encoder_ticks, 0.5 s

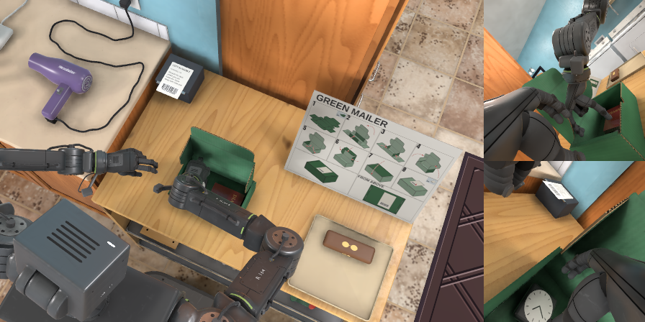R joints 52 16 -94 95 15 -72 82, 459 44 860, 0 0 -100, 98 19 0, 71, tips 13 -2 105, 19 81 105, 5 81 105, -9 34 55, -18 32 50. L joints 48 71 -95 112 32 17 20, 402 158 934, 28 -49 -82, -41 71 -57, 46, tips 12 -10 105, 20 -68 105, 6 -69 106, -8 -34 55, -18 -33 50. Torso joints 832. Base. Camera 86 -252 2230, 33 13 -94, 41 -91 2
2644,2231,980,3128,2219,1232,2983,71,13,-2,105,19,81,105,5,81,105,-9,34,55,-18,32,50,2589,2853,967,3326,2415,2243,2271,46,12,-10,105,20,-68,105,6,-69,106,-8,-34,55,-18,-33,50,832,0,0,2048

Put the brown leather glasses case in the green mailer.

2650,2386,961,3358,2203,1197,2968,68,13,-1,105,19,80,105,5,80,105,-9,34,55,-18,32,50,2589,2853,968,3328,2416,2241,2270,46,12,-10,105,20,-68,105,6,-70,105,-8,-34,55,-17,-33,50,831,0,0,2048
